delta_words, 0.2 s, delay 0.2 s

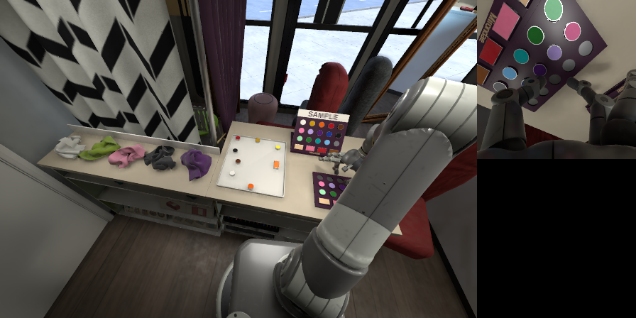R 507 706 454, -2 100 5, -46 -5 89, 39, tips 0 -32 176, 30 124 157, 0 31 178, -30 125 157. Base. Camera 771, 0 78 62, 100 0 0

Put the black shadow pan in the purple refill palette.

R left 93 up 1 away 38 cw 4 open 1t500500500i500500501m500500500r500500501 B500500500
